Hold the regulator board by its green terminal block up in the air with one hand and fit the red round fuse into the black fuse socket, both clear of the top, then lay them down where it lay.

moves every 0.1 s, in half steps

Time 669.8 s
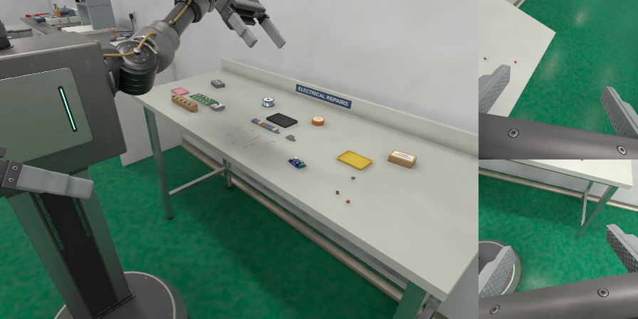C533 R445556323556565551581469450110e355537265 L516536420555561443441480422110e473515517

L500500500500500500460
L501508502502502501460e466484509
L505522510502504499460e416464516
L509542519504506499460e366434514
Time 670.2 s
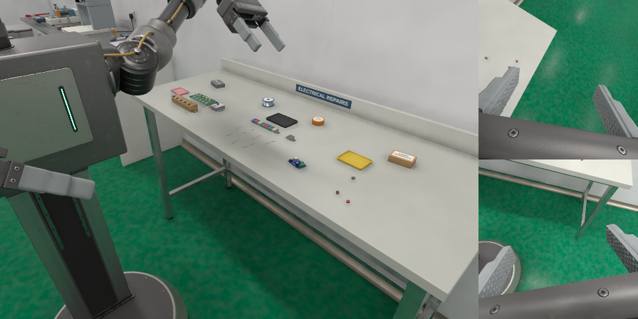C533 R445556323556565551581469450110e355537265 L517539421554562443440481422083e467511519

L510556528504508499460e354414491
L515566534504510499469e380414474
L521578542504510499500e447468490
L527594548506512500500e515554532
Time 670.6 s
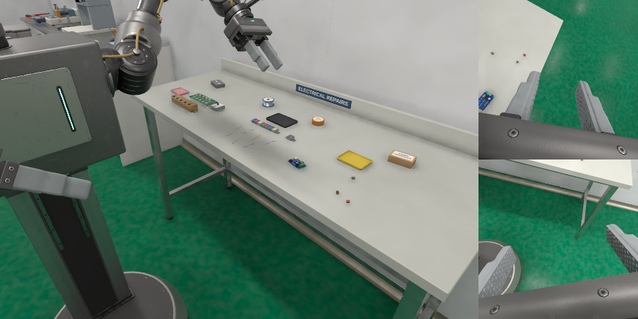C533 R444556323556565551581469450110e355537265 L520553427551564442435484426045e445498516

L530606553509516498500e554626562
L529610555511516499500e555640559
L526606552511516499500
L523602547511514499500
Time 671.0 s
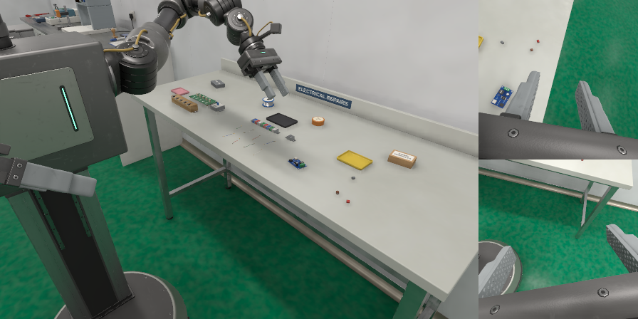C533 R445556324556565551581469450110e355537265 L526574438544567441427489433045e454522527

L522602546511514499500
L525606549513514500500
L526606552513514500500
L528606552511514499500e521530500
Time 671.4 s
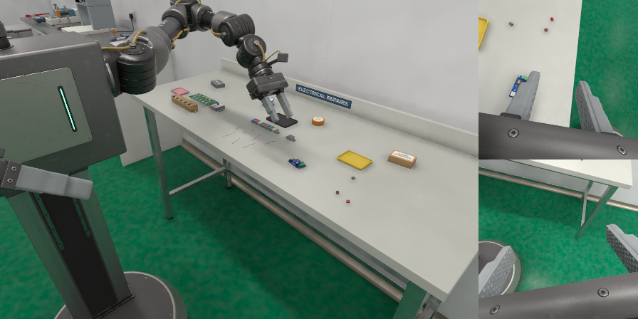C533 R445556323556565551581469450110e354537265 L531595447539571442420494440045e457532529

L526602552511514499500e524520497
L524602551511514499500e528520496
L523600547511514499500e533528495
L523596547509512498500
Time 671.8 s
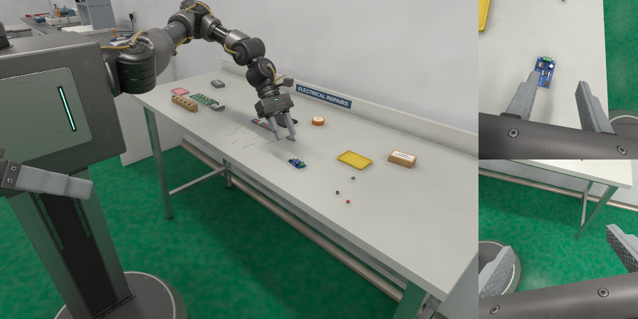C533 R445556323556565551581469450110e355537265 L536615457533575443415498448045e462537528

L518574537506510500500
L513550527506506500500
L505524512504504499500
hold
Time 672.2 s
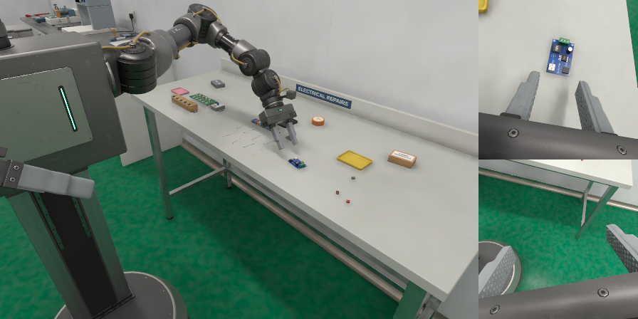C533 R445556323556565551581469450110e355537265 L538624461531577444412500452045e467540527

L500500500
hold
hold
L505504491500500500497
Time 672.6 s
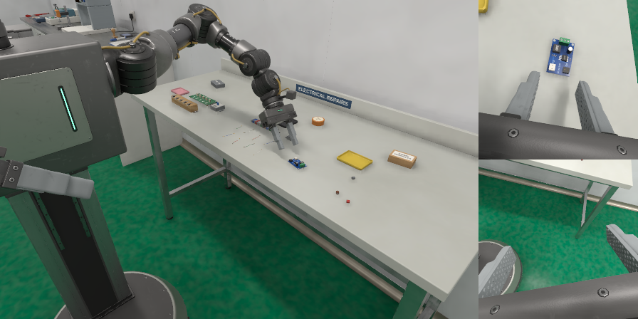C533 R445556323556565551581469450110e355537265 L538624462531577444412500452045e467540527

L508508481
L516516469
L519520464
L518522470
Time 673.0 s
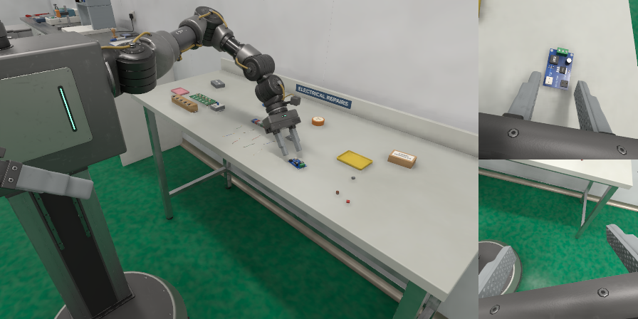C533 R445556323556565551581469450110e355537265 L541627456531577444412500452042e472542525

L512522481
L505518491
L501512496
L501506498
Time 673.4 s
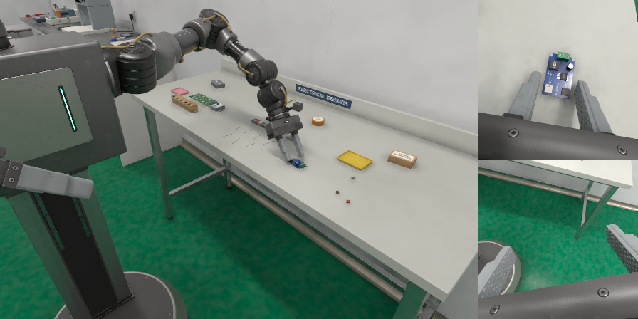C533 R445556323556565551581469450110e355537265 L542631454531577444412500452042e476544524

hold
hold
hold
L499498502500500500460
L499498502500500500460
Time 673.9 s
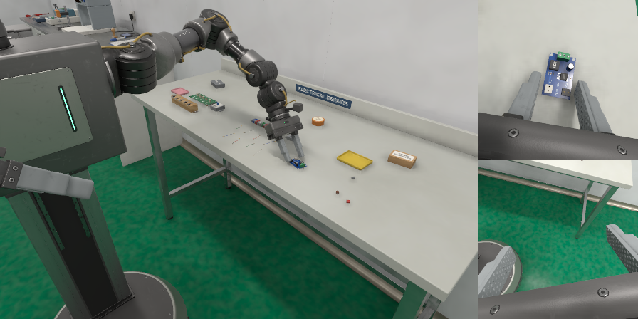C533 R445556323556565551581469450110e355537265 L542631454531577444412500452039e476544524

L500500500500500500461
hold
hold
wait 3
R507504504502500501460 L498486499500502500500e493498504
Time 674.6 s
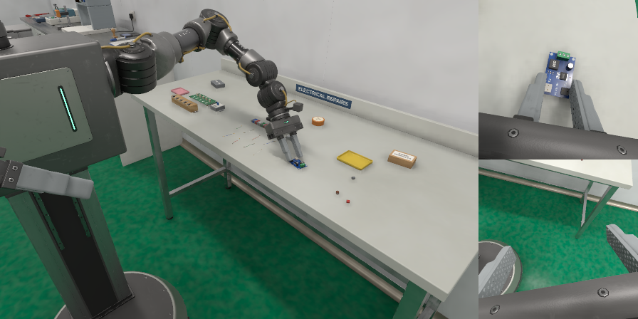C533 R445556323556565551581469450110e355537265 L542631454531577444412500452029e476544524

R514512508501500502460 L495470496500506500500e491492503
R526522516503502505460 L487454479499516502500e496488501
R537528524506504506460 L477448460499524502500
R546534528508504507460 L469454430501532502500
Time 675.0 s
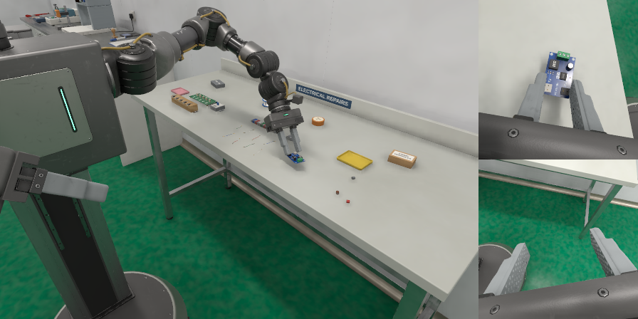C533 R451561327555566552581474448067e360539266 L539622449524577440407500462029e475542524

R548538529508502507471 L461464407501536502500
R548540527506502508500 L457474393501538504500
R550540530506502508500 L456476391499540504500
R550536530506504508500 L455476392499540504500
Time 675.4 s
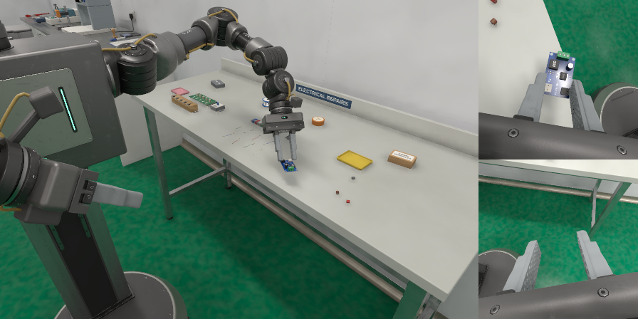C533 R460568333552566554582481446045e371543269 L531617428506577437401498488029e485542518

R549538532508504507500 L453476392499540504500
R547538531508504507500 L454474390501540502500
R548538529508504507500 L455476392501540502500
R548536529508504509500 L455476392501540502500
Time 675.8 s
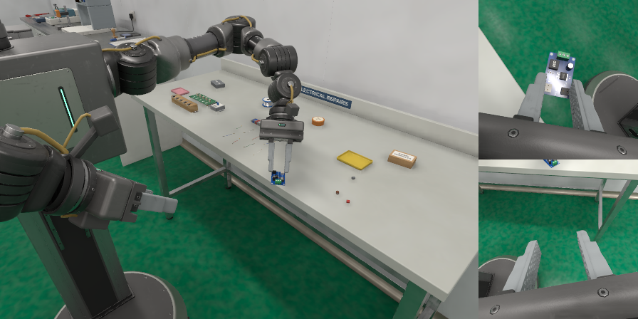C533 R470576339550566557581488443045e381548274 L522612407487578438401496515029e500546507

R548538529506504508500 L455476394499540504500
R547536531506504508500 L456476397499538504500
R547538531506504506500 L455474394499540504500e574532393
R548538529508502507500 L457474395501540502500e570522379
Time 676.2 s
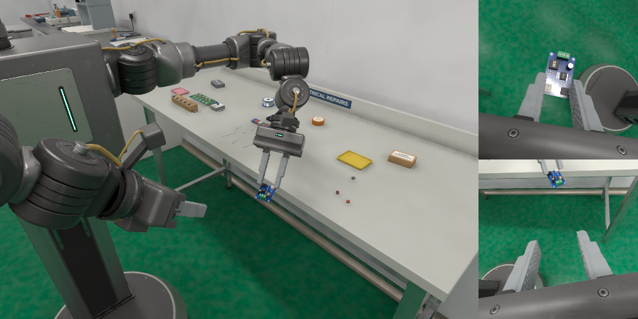C533 R479583345547566559580495441045e390551280 L513607387469577444409493541029e515553489

R548538529508502507500 L458474397501538502500
R548538529508504509500 L462480411501534502500
R547536531506504508500 L469484430499526502500
R545534530506504506500 L481490459500516500500
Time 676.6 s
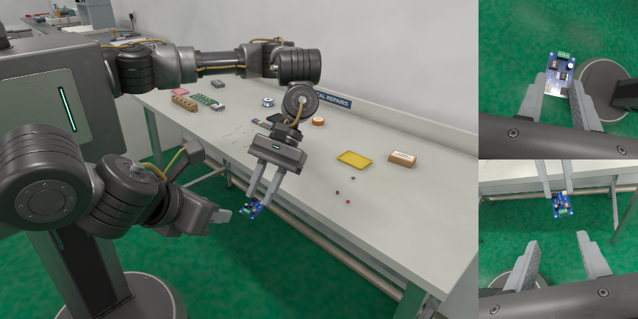C533 R489591351544565562579503439045e399555287 L506604370457577452420492559029e525556466

R541532529506502506500 L491492481498508499500
R533524521505502504500
R523518515503502503500 L498498499
R510508507
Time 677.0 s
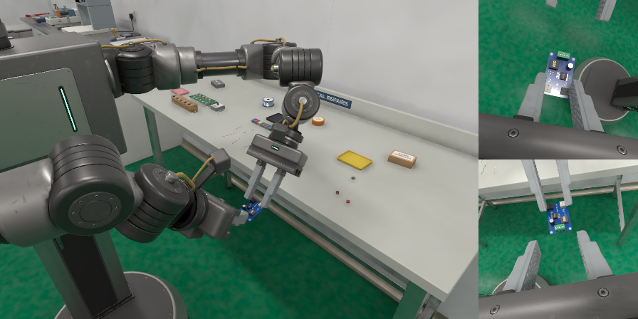C533 R495596355543564563579508439045e405557294 L506603369456577453421492561029e526556463

L498500499
hold
hold
R500500500
R503502503500500500483
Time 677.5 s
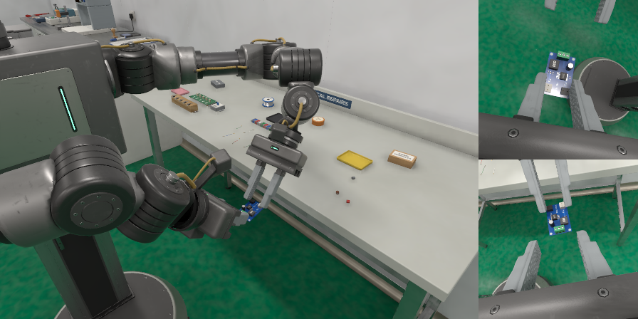C533 R495596355543564563578508438045e405557294 L506603369456577453421492561029e526556463

R509506511
R515512521
R522518532
R524522530
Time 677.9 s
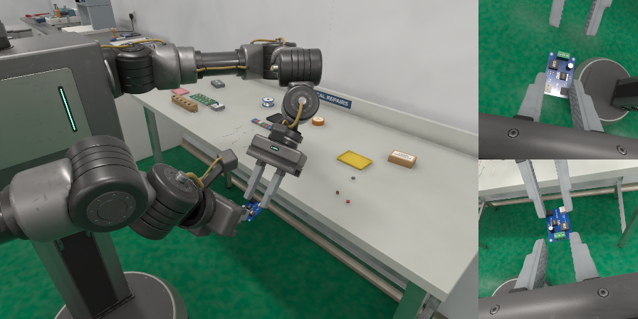C533 R498598358543564563578508438028e408558297 L506603369456577453421492561029e526556463

R520522525
R511518514
R502516507
R499510502
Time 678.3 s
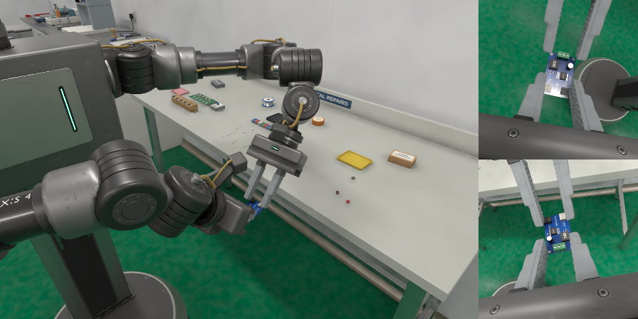C533 R501602362543564563578508439028e411560301 L506603369456577453421492561029e526556463

hold
R500500500
hold
hold
R500500500500500500472
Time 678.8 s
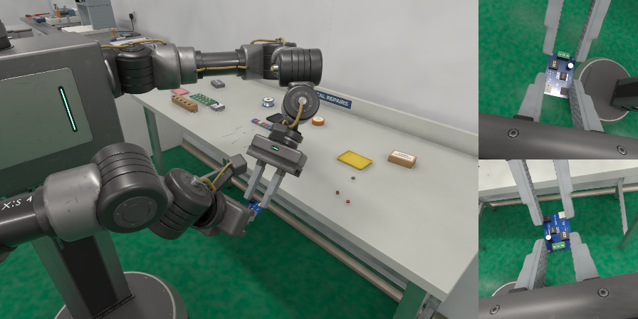C533 R501602362543564563578508438028e411560301 L506603369456577453421492561029e526556463

hold
R499500502
hold
hold
R500500500 L500500500502500501500
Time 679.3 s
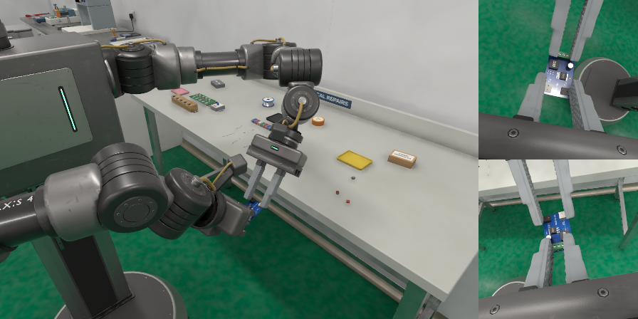C533 R501602362543564563578508438014e411560301 L506603369456577453421492561029e526556463

hold
hold
L498500499500500500513
hold
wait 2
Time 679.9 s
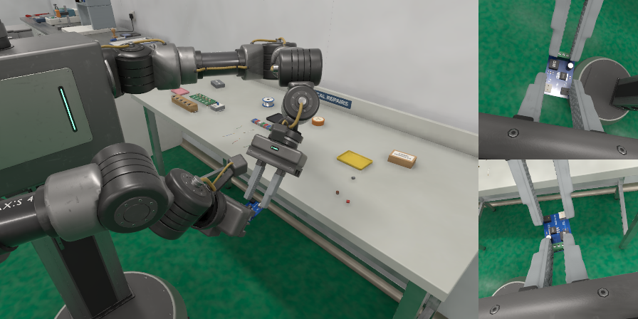C533 R501603362543564563578508438014e411560301 L506603369456577453421492561029e526556463

hold
hold
hold
hold
L502496501
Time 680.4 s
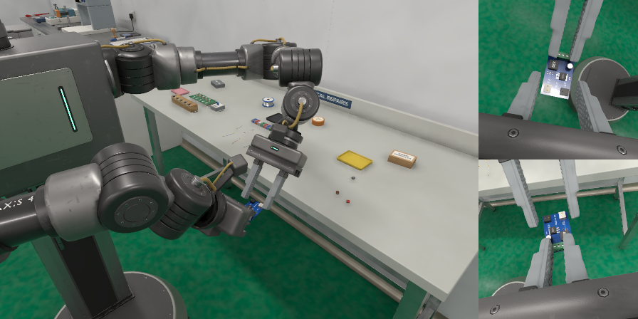C533 R501603362543564563578508438014e411560301 L506603369456577453421492561042e526556463

L506486506500498500500
L512472514500496500500
L524458524498492499500
L532448531498486499500
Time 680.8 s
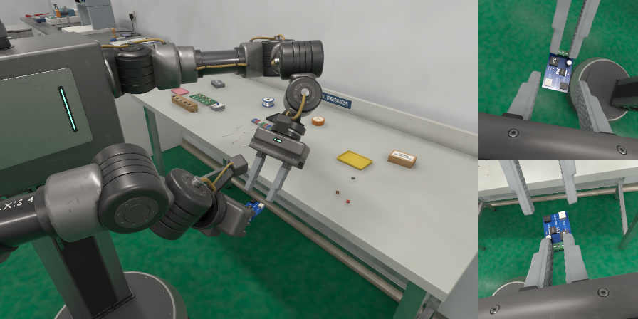C533 R501603362543564563578508438014e411560301 L508598371458577452419492559042e526554465

L536462532499478498500
L538482526499470498500
L537508522497464497500
L537518517497462497500
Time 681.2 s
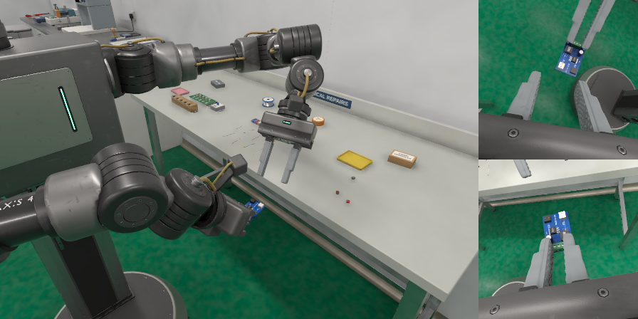C533 R501603362543564563578508438014e411560301 L516594377469576444410494543042e522552475

L535524517497462497500
L535524517497462497500
L534524519497460497500
L536524519495460496500
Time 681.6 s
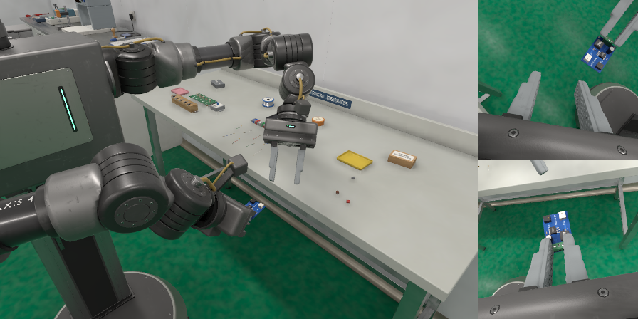C533 R501603362543564563578508438014e411560301 L523599380486576436402497518042e518553484

L536524519495460496500
L536526519497460497500
L536524519497460497500
L536524519497460495500
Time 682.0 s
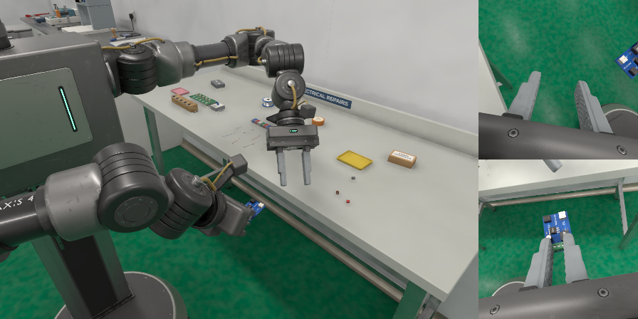C533 R501603362543564563578508438014e411560301 L530604384506574433400499490042e514552491

L535524521497460495500
L535524521497460497500
L535524521495460496500
L535526521495462496500
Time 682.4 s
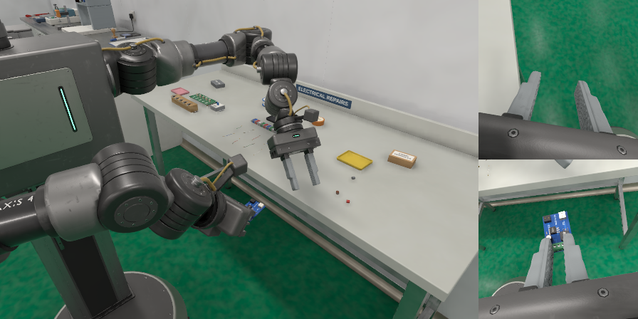C533 R501603362543564563578508438014e411560301 L537609388526572436407501464042e512552494

L535526523497460497500
L535524523497460497500
L535524523497460495500
L535524523497460495500
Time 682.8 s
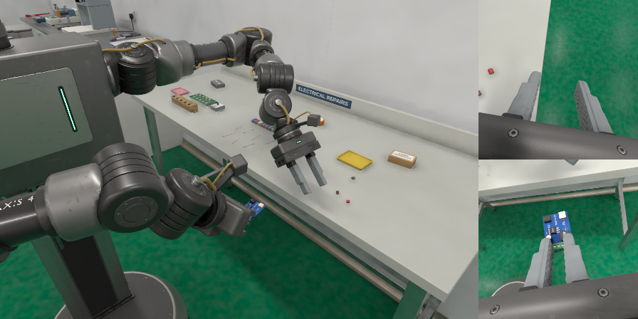C533 R501603362543564563578508438014e411560301 L544614393544570443420502440042e512553494

L535524523497460497500
L532524524497462497500
L534524525497462497500
L534522525497460495500
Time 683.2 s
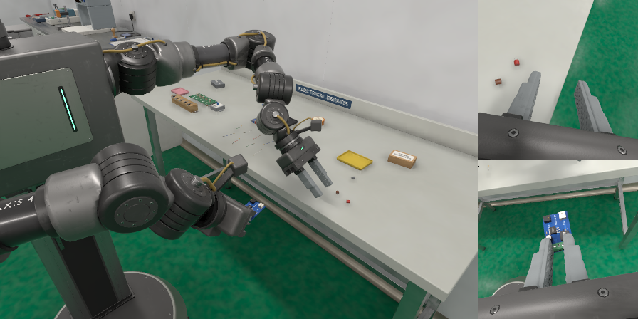C533 R501603362543564563578508438014e411560301 L551619397559568455439501421042e514555491

L532524524497460497500
L532526526497460497500
L532526526499462498500
L528522523499464498500e523516453
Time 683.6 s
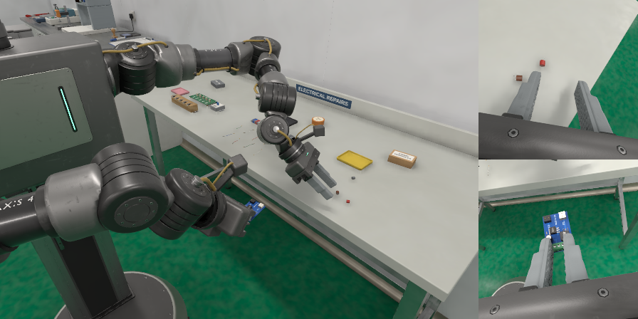C533 R501603362543564563578508438014e411560301 L558624403570566471462500408042e517559485

L522516517499472498500
L515508511499480498500
L506506506501490498500
hold
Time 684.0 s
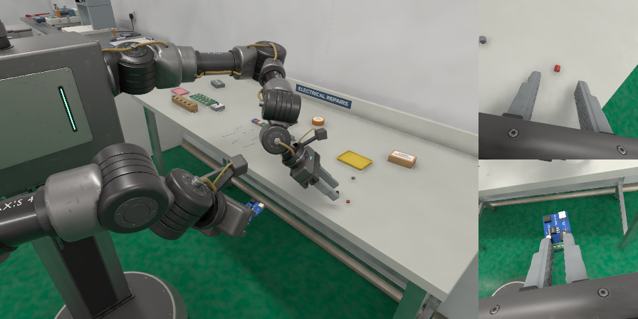C533 R501603362543564563578508438014e411560301 L561626405574564481476500403042e520561479

hold
hold
L509502498500502500480
L520506496500504500500
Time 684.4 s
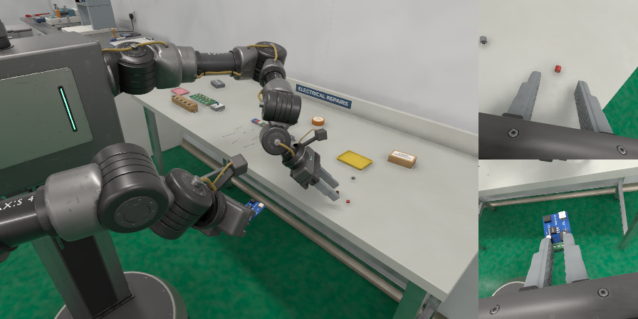C533 R501603362543564563578508438014e411560301 L562626405574564481476500403041e520561479

L533510493500506500500
L538512493500506500500
L531516493500506500500
L521516494
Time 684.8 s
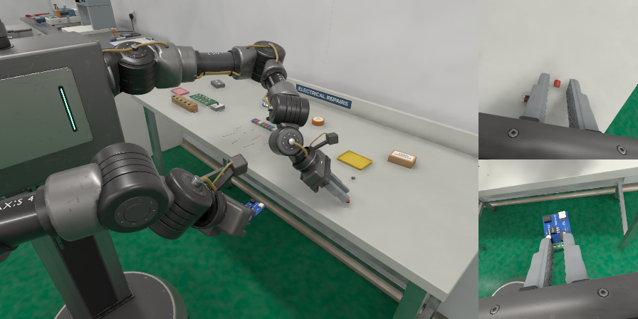C533 R501603362543564563578508438014e411560301 L568629404574564479472500404022e519561481

L511514497
L504510499
L500506500
L500502500
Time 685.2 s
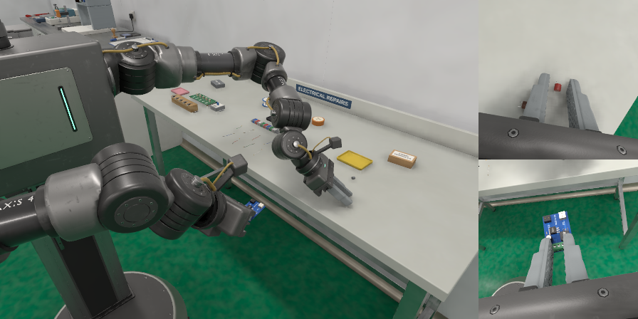C533 R501603362543564563578508438014e411560301 L570631403573564478471500404022e519562481

hold
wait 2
L500500500500500500478
hold
hold
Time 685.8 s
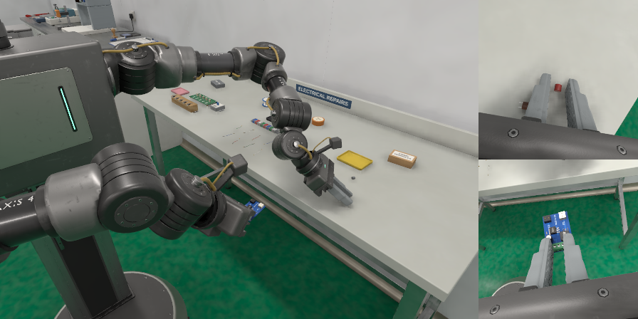C533 R501603362543564563578508438014e411560301 L570632403573564478471500404012e519562481

L498498499
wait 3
L500500500
hold
hold
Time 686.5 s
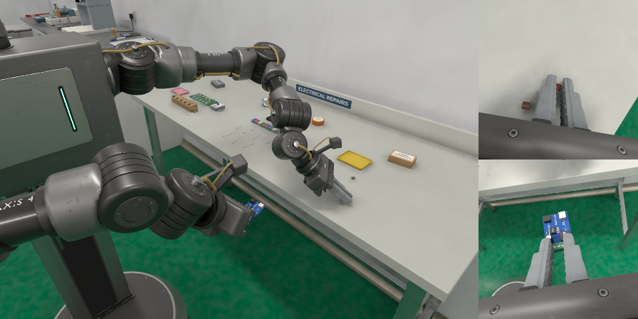C533 R501603362543564563578508438014e411560301 L570631403573564478471500404007e519562481

R501496498498502499500 L498490499499500502500
R499490496497504497500 L496480499498500506500
R501482490494506494500 L490464497495498509500
R502478486492506491500 L483454495493496515500
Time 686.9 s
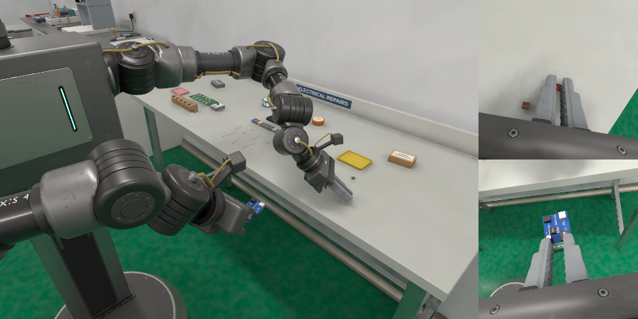C533 R501601362546565561577505436014e410559300 L569628403571566477472498404007e519561481

R503474484488508490500 L473448486493496523500
R503472484488508490500 L467452478491494529500
R503472482486510490500 L459456469490492534500
R504470480486510490500 L455456463489492536500
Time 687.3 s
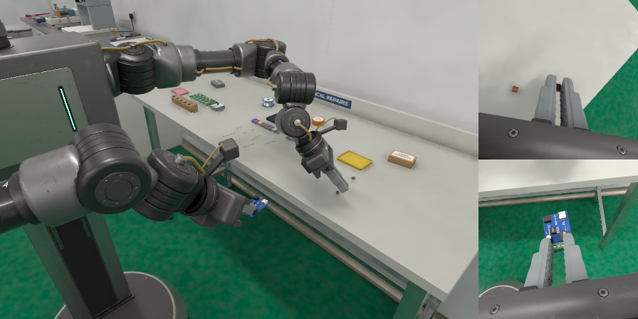C533 R502596358553566553573495432014e408556297 L563619399560576475476487404007e521558478

R503470482488510490500 L450456460488492538500e518476462
R503470484488508490500 L450456460488492538500e516472467
R503472484488508490500 L450456460487492538500e513466471
R503472482486508490500 L450456460487492538500
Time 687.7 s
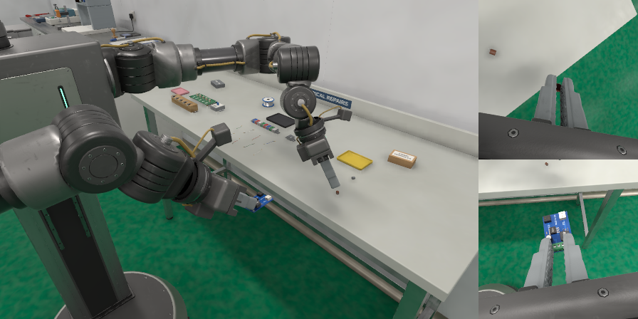C533 R503590355561566543568484429014e407552295 L554610391540587471487474404007e524553471

R503472482486510490500 L451456460487494538500
R503470484486510490500 L452454458487494538500
R503470484488510490500 L450454458487494538500
R503470484488508490500 L450452460487492538500e498440491
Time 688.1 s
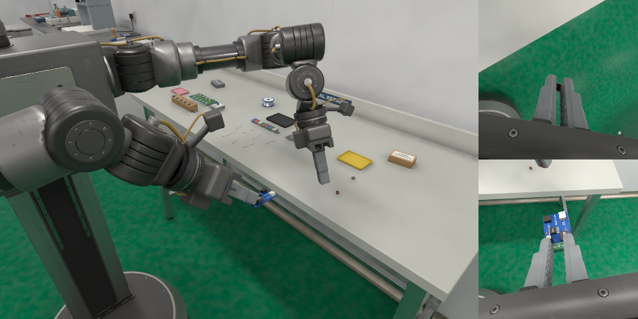C533 R503584352568565533562473426014e406547294 L544601384519591464500463407007e525549466

R501470482486508490500 L450452460487492538500e495430494
R501472482486508490500 L450448460486492540500e494436498
R501470484488510490500 L450448460486492540500
R502474486490508491500 L451452460487494538500
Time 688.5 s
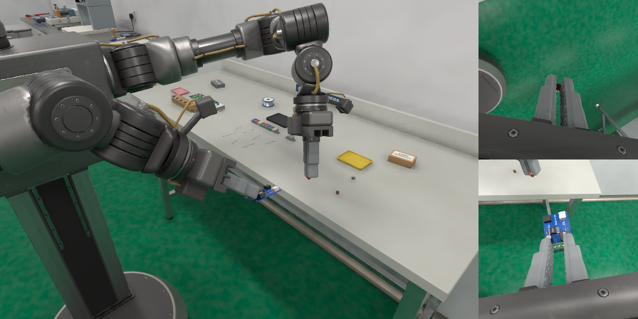C533 R504579348574563524556462426014e405543294 L534592376498590456515457411007e525538465

R503482489492506493500 L454452459487494538500
R502488492495504496500 L451450460487494538500
L450448458487492538500
L451450460487492538500
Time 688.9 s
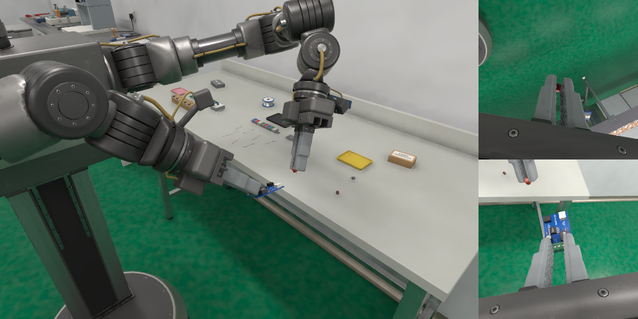C533 R504576346577561519552458426014e404541294 L526583369481584449528455415007e525538463

L453452461487494536500
R501500498 L457456462488494534500
L463470464490496526500
L470488468492496519500
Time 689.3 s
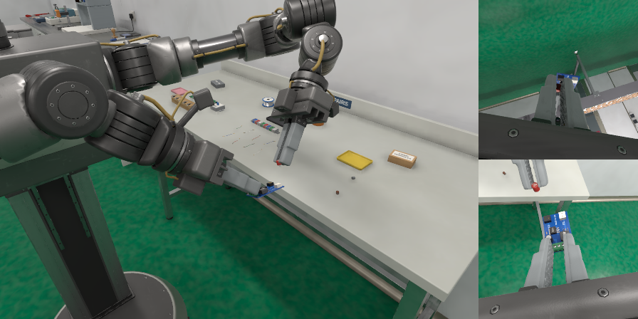C533 R504576346577561519552458426014e404541294 L516574360464572441544457421007e526539461

L475504472
L480514477
L486516483
L491512489
